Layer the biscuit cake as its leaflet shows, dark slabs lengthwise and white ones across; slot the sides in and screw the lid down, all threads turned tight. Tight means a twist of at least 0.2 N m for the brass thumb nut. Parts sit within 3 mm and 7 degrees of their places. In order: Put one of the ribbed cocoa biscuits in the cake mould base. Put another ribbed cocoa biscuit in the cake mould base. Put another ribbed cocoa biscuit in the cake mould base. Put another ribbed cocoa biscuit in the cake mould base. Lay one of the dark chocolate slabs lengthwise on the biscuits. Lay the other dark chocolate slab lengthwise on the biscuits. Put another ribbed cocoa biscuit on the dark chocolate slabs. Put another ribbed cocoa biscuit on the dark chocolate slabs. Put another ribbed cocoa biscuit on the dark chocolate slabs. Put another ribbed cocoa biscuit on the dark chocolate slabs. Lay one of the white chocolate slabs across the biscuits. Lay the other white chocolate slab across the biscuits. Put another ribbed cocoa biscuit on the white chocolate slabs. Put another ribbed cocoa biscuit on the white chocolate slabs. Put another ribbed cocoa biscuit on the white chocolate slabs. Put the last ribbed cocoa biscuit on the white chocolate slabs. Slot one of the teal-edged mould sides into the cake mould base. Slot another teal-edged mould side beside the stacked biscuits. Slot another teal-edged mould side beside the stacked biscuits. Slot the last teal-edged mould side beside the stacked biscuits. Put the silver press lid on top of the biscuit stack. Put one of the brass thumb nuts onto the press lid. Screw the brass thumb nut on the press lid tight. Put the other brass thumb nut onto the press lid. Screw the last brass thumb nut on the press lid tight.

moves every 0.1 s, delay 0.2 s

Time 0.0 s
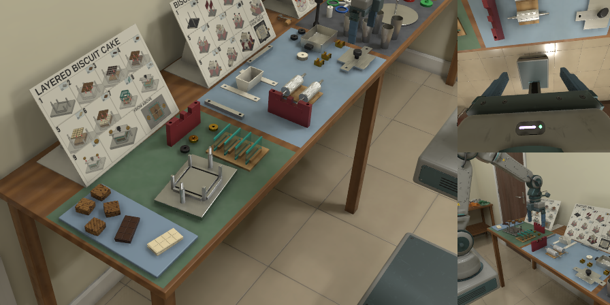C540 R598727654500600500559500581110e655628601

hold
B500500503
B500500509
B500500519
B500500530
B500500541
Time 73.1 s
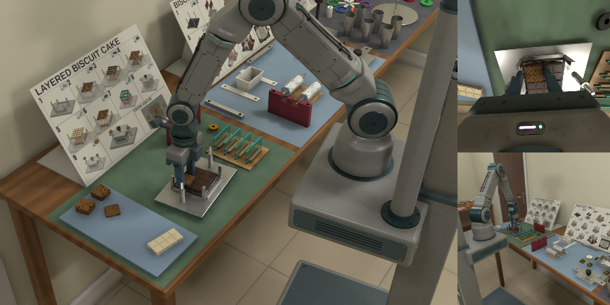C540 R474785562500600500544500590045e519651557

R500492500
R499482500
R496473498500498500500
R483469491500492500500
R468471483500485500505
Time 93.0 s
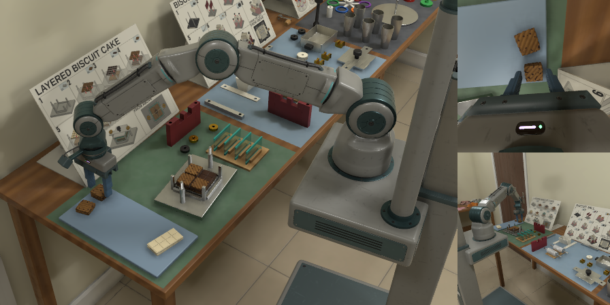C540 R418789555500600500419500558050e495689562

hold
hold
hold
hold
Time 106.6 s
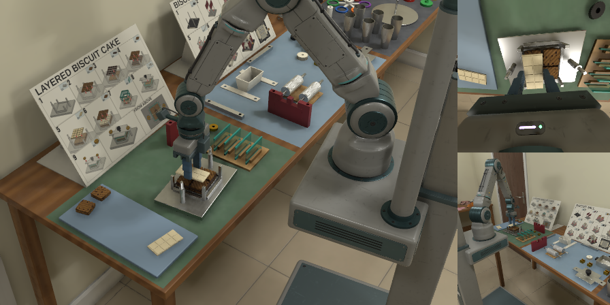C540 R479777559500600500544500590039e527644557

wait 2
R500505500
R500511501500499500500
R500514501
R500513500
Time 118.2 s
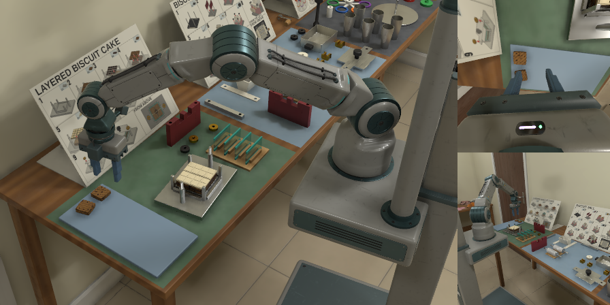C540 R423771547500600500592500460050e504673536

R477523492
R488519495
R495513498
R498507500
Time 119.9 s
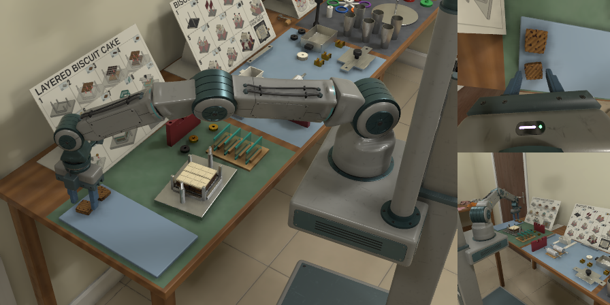C540 R410789541500600500593500463050e493701538

hold
R500500500500500500485
hold
hold
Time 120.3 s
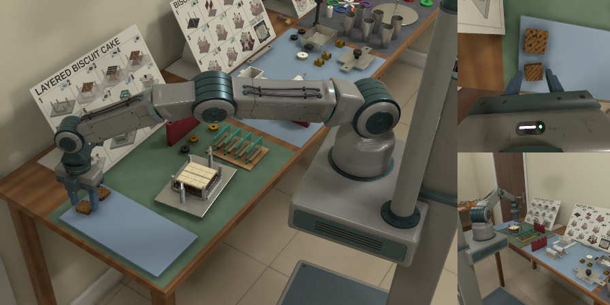C540 R410790541500600500593500463048e493702538

hold
R501500501500500500495
hold
R500500500
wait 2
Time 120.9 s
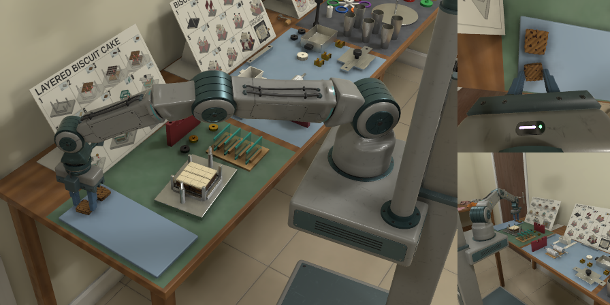C540 R410790541500600500593500463039e493702538

hold
R500497500
R501492500
R504483501500497500500
R508475503500494500500
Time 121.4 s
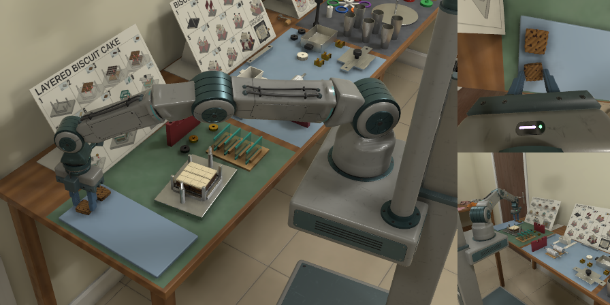C540 R410790541500600500593500463039e493702538

R517471506500487500500
R527470509500480500500
R537470512500473500500
R544473513500469499500
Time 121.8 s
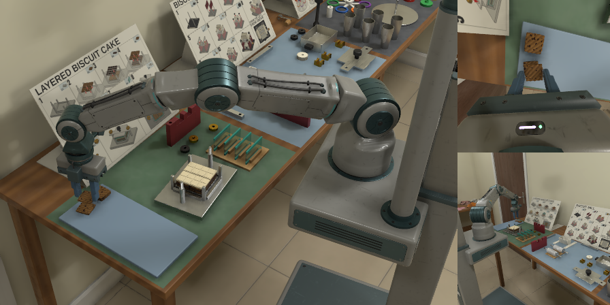C540 R413781542499600500596501471039e496691537

R547478515501467499500
R548483516501466499500
R549488517500466499500
R550493517500466499500
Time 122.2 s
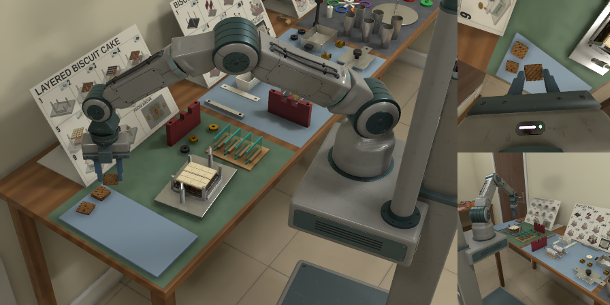C540 R430770547499600500599501513039e506667540

R551498518500467500500
R551503517500467500500
R549507517500470500500
R544511516500473499500
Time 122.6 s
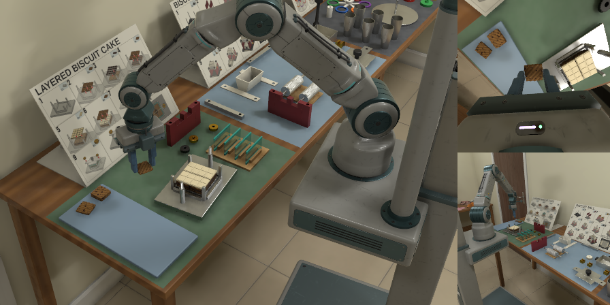C540 R451767554499600500581501558039e518652547

R536513513501478499500
R527514509500484500500
R517514506500490500500
R509512504500495500500
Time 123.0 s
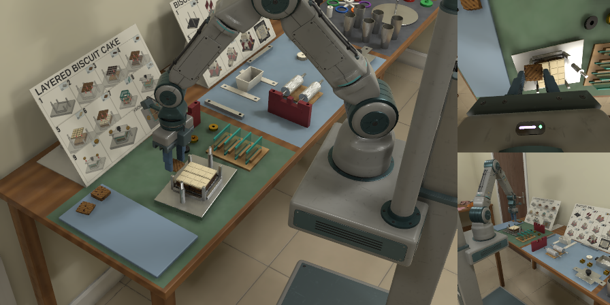C540 R469771560500600500553500585039e526645554

R503508502
R501505500
R500503500
hold
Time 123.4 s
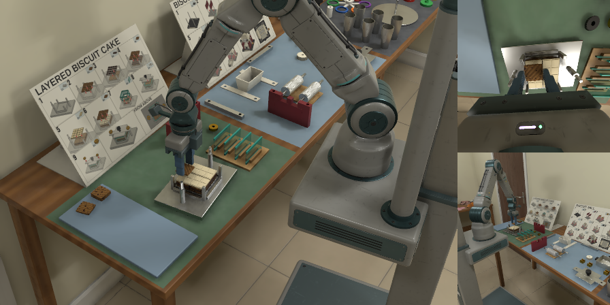C540 R474776562499600500544500590039e525645556

hold
R500500500
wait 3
R501504500
R501509500
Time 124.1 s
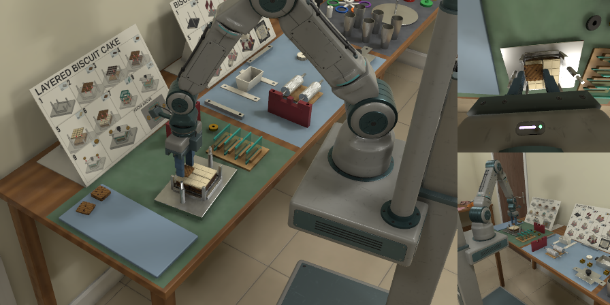C540 R474777562499600500544500590039e524646556

R501511500
R500511500500499500500
R500508500
R500505501
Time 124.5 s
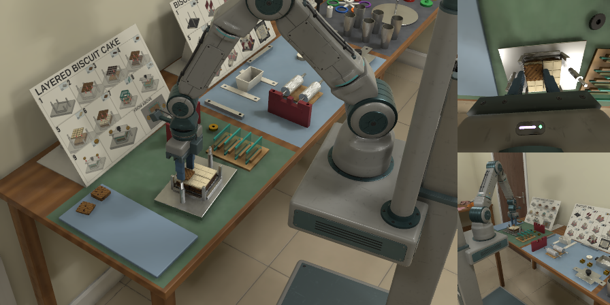C540 R474780562500600500544500590039e523647557

R500502500
R500502500
hold
hold
R500502500500500500510
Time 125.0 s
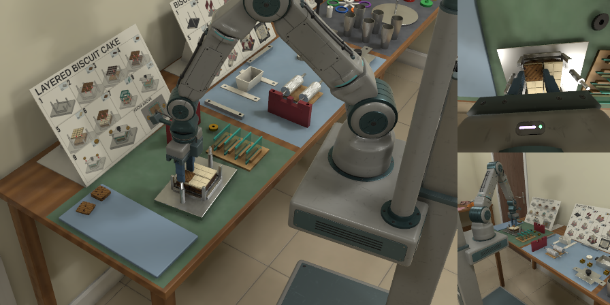C540 R474782562500600500544500590039e521649557

R500502500500500500506
hold
hold
R500498500
R500495500
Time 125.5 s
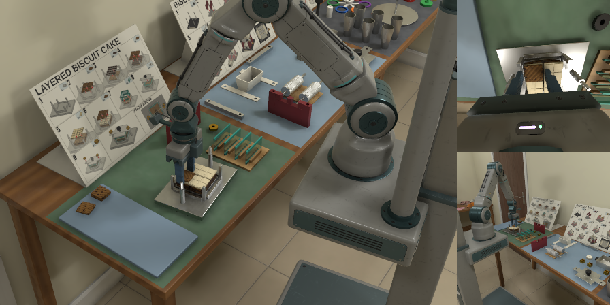C540 R474782562500600500544500590045e521649557

R498488499
R494479498
R483474494
R468474488
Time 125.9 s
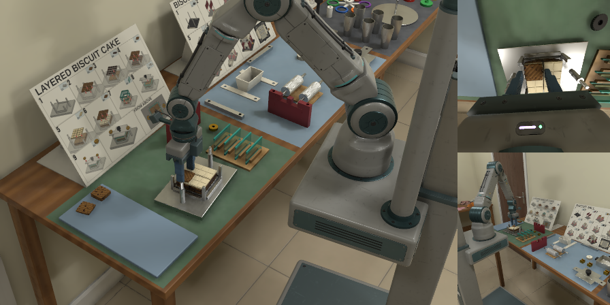C540 R474780562500600500544500590045e522648557

R455478483500499499505
R447482480
R444489480
R442496480
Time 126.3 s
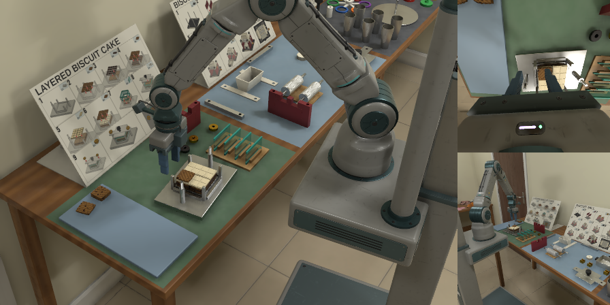C540 R462770557500600500543500590051e523647554

R442504481500499501500
R443512481500498501500
R446520483500497501500
R449526485500497501500
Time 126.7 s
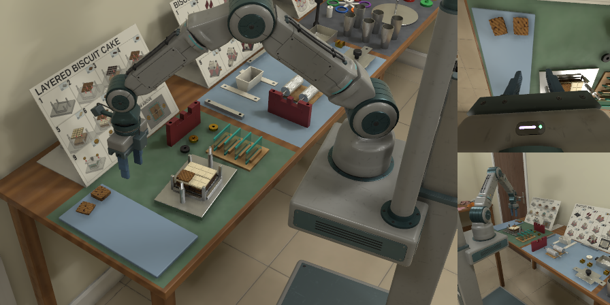C540 R438767550501600500543500591050e511660550

R456528487499497501500
R465528490
R475524494500498501500
R485518496
